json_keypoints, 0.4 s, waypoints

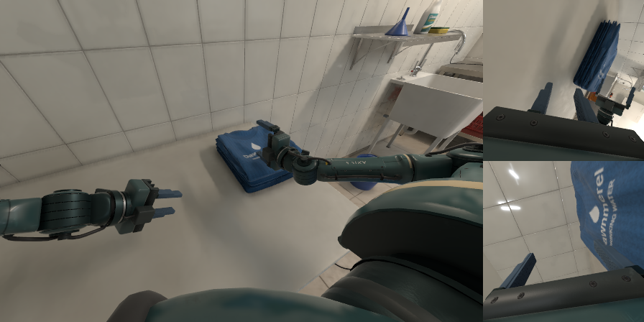R 523 -336 971, 99 1 -11, -11 1 -99, 110. L 442 -10 914, 26 -72 -64, 21 -61 77, 41. Base. Head -28 40. Camera 104 -40 1298, 68 -36 -64, -47 -88 0
{"right": {"points": [403.4, -337.3, 983.8, 529.6, -336.9, 1035.6, 515.9, -335.9, 906.6]}, "left": {"points": [411.0, 76.3, 991.2, 448.4, -28.9, 937.7, 435.3, 8.2, 890.7]}, "base": [0.0, 0.0, 0.000], "head": [-0.489, 0.698]}

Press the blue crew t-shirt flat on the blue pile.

{"right": {"points": [402.3, -328.4, 964.2, 528.5, -327.9, 1016.0, 514.7, -327.0, 886.9]}, "left": {"points": [411.0, 76.4, 991.0, 448.5, -28.8, 937.6, 435.3, 8.2, 890.6]}, "base": [-0.1, 0.1, 0.000]}
